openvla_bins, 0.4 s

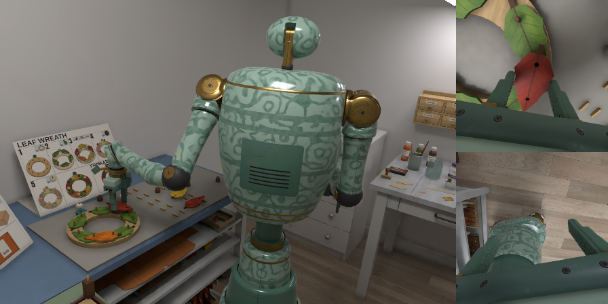R 424 248 1595, -6 94 33, 97 14 -22, 110. L -417 198 1371, -6 94 33, 33 -29 90, 54. Base. Camera 1530, 6 -94 -33

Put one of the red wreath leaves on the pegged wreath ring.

128 128 128 128 128 128 255 128 139 132 128 128 128 102 128 128 128
